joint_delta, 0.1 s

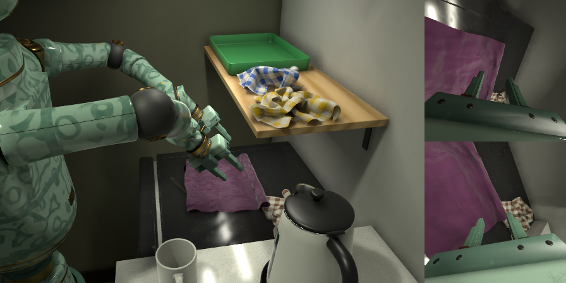R joints 98 -6 -125 77 -145 66 15, 573 58 106, 66 4 -75, 73 -27 63, 48. L joints 83 48 -101 101 54 -60 -2, 586 230 107, 64 -6 -76, 76 -5 65, 48. Torso joints 385. Base. Camera 348 -768 679, 18 86 -48, 98 -21 -1

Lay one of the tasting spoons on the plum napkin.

R507537524548560468445505 L523516490515611491450505 B500500500
